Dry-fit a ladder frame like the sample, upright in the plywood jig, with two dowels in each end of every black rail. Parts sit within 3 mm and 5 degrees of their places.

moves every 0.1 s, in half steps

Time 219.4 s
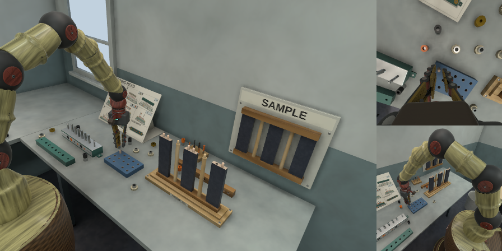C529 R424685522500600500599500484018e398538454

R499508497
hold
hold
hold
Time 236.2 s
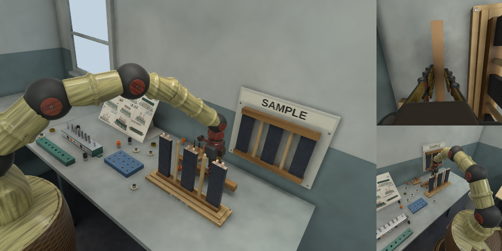C529 R542687481511599506438512422026e457566431

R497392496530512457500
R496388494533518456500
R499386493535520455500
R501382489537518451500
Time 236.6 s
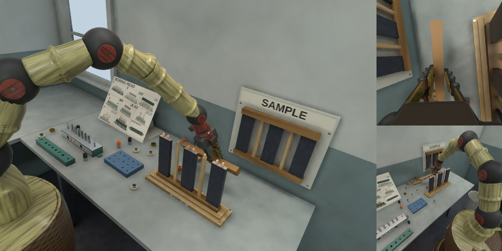C529 R542665479545586526440550438027e441542421

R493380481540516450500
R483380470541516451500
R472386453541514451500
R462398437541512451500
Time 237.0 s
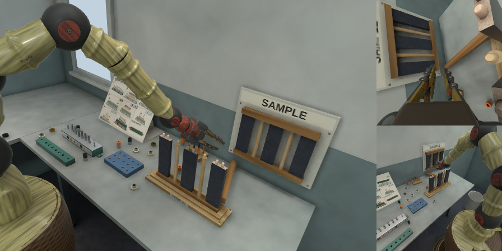C529 R538641472574554540459583463017e424528410

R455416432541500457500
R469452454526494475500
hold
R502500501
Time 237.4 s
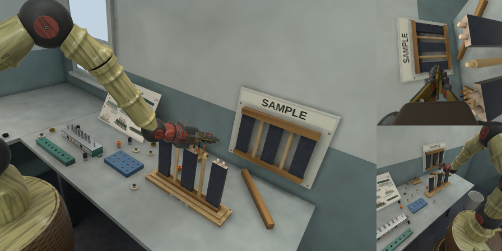C529 R533632464580536549473593476000e418526403

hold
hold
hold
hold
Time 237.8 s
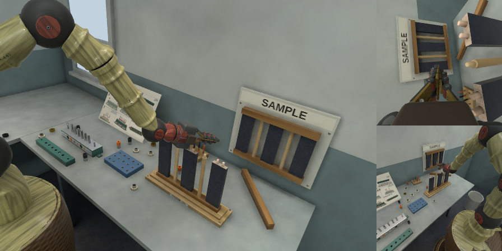C529 R533632464580536548473593476000e418525403

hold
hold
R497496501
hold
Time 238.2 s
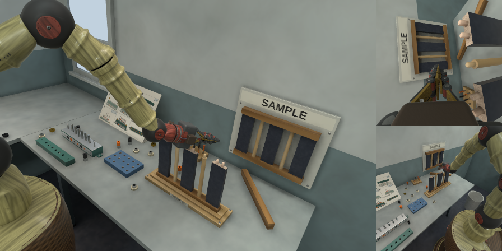C529 R533633465580536548473593476000e418526403

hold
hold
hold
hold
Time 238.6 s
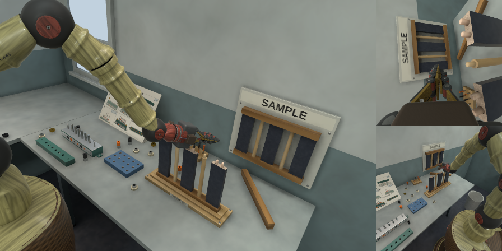C529 R533632465580536548473593476000e418525403

hold
B500498500
B500490500
B501478500
B502465501
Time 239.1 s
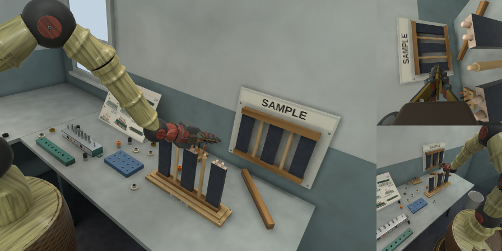C529 R534632464580536548473593476000e422526401

B503454501
B503446501
B503441500
B502441500
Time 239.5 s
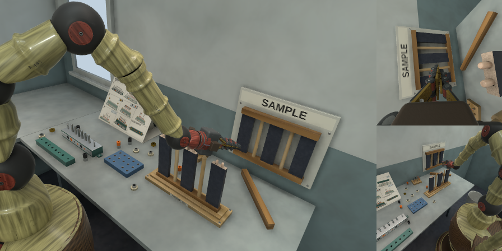C529 R556633455580536548473593476000e441526393

B502443500
B502449501
B502458501
B502471500
